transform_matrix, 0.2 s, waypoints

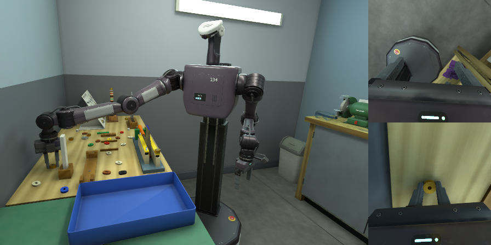R 597 -570 796, -1 0 -100, -83 57 0, 25. L 222 240 721, 0 0 -100, 93 -36 0, 110. Base. Camera 1185 283 1252, -90 -35 -26, -37 93 5
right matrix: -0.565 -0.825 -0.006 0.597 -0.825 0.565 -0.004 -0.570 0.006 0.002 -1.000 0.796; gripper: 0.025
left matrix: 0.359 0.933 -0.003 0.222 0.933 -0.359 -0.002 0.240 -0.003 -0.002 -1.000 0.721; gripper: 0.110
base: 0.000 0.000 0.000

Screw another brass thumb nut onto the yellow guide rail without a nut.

right matrix: -0.565 -0.825 -0.005 0.598 -0.825 0.566 -0.004 -0.570 0.006 0.002 -1.000 0.796; gripper: 0.000
left matrix: 0.360 0.933 -0.003 0.222 0.933 -0.360 -0.002 0.240 -0.003 -0.002 -1.000 0.721
